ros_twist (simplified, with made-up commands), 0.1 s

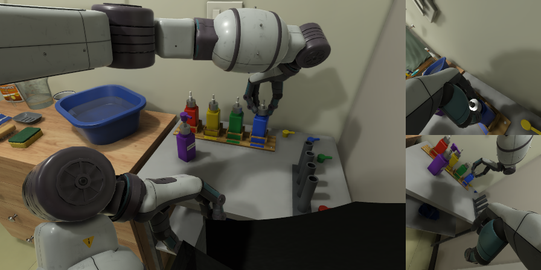R 378 -19 910, 0 -39 -92, 95 -29 12, 50, tips 22 23 154, 30 93 155, 6 93 154. L 875 -13 939, 0 -1 -100, -25 -97 1, 27, tips 21 -29 154, 30 -78 155, 6 -74 155. Base. Camera 163 -145 1306, 74 37 -57, 44 -90 -2

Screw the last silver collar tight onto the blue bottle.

right_twist: {linear: {x: 0.000, y: 0.000, z: 0.000}, angular: {x: 0.00, y: 0.00, z: 0.00}}
right_gripper: {position: 0.050}
right_thumb: {thumb_x: 0.000, thumb_y: 0.000, thumb_z: 0.000}
right_index: {index_x: 0.000, index_y: 0.000, index_z: 0.000}
right_middle: {middle_x: 0.000, middle_y: 0.000, middle_z: 0.000}
left_twist: {linear: {x: -0.011, y: -0.006, z: 0.006}, angular: {x: 0.05, y: 0.05, z: -2.04}}
left_gripper: {position: 0.010}
left_thumb: {thumb_x: 0.012, thumb_y: -0.060, thumb_z: -0.010}
left_index: {index_x: 0.000, index_y: 0.044, index_z: -0.013}
left_middle: {middle_x: -0.001, middle_y: 0.019, middle_z: -0.008}
cmd_vel: {linear: {x: 0.000, y: 0.000}, angular: {z: 0.00}}
